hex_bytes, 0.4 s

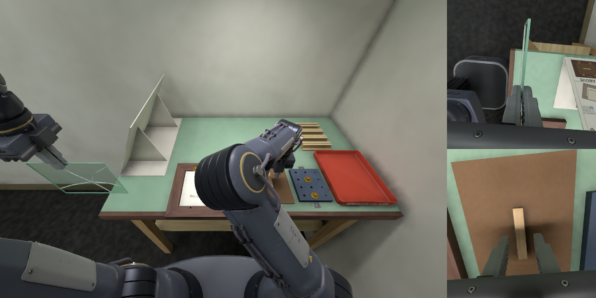R 192 549 384, 0 100 0, 100 0 0, 32. L -434 340 275, 0 100 0, 0 0 100, 2. Base. Head 0 46. Camera 1451, 0 72 70, 100 0 0

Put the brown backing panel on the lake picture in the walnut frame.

80F7EE8FC800800800B54800800800800800800FFF800800800800800
